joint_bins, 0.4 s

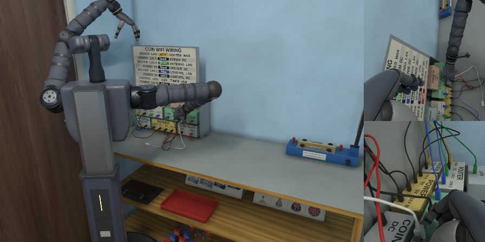R joints 97 78 -128 104 53 -6 -27, 559 -387 895, 65 -27 -71, 38 93 -1, 4, tips 16 34 124, 16 61 125, 7 45 62, -10 43 56, -22 42 51. L joints 143 -3 -86 42 -46 96 156, 423 -93 1450, 15 16 -97, -13 98 15, 96, tips 15 12 123, 21 -106 124, 4 -106 125, -13 -107 122, -28 -104 102. Torso joints 701. Base. Camera -1350 -373 1599, 94 -1 -35, -2 -100 -3

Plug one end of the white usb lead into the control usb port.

147 128 107 128 141 132 117 0 129 137 124 129 119 123 128 128 128 128 128 128 128 128 128 128 128 128 128 128 128 128 255 128 128 128 128 128 128 128 128 128 128 128 128 128 128 128 128 128 128 128
